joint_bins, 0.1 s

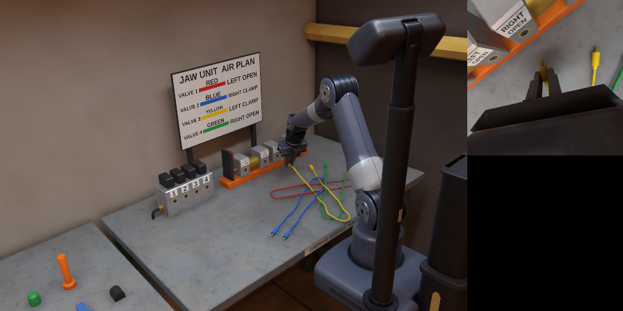R joints 20 45 76 2 39 -3, 615 -194 57, 33 -10 -94, -30 -95 -1, 14. Torso joints 480. Base. Camera -505 933 868, 72 -54 -43, -63 -78 -7

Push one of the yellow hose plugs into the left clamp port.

121 123 134 129 125 127 0 128 128 128 128
